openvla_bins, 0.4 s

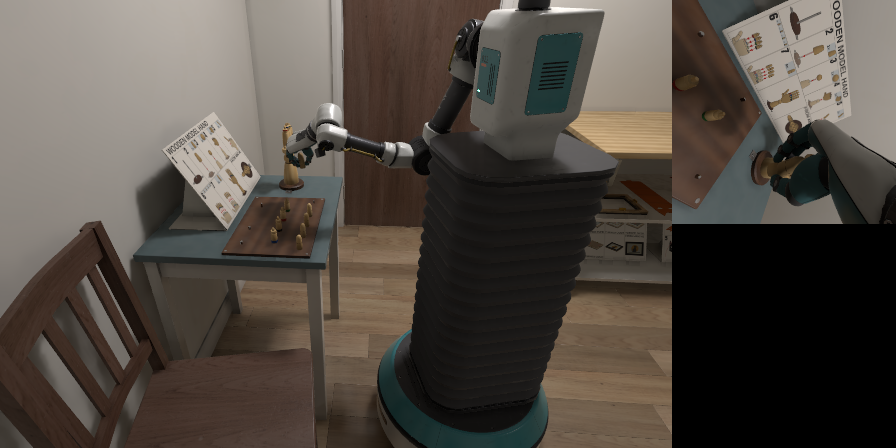R -115 -206 1348, 6 46 89, -100 -4 9, 13, tips 15 31 124, 24 59 126, 6 58 125, -10 42 56, -22 42 51. Base. Camera 1366, -2 -87 -50

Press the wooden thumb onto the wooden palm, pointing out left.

91 74 145 126 130 128 0 128 128 128 128 128 128 128 128 128 128 128 128 128 128 128 128 128 128
